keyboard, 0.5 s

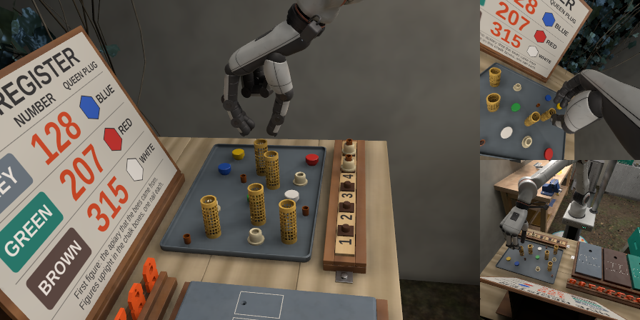R 0 390 803, -3 100 1, -93 -3 37, 27, tips 21 42 177, 34 91 178, 9 91 178, -14 57 94, -31 55 84. Camera 498, -5 50 87, 100 9 0

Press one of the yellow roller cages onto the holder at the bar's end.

> f17 s1
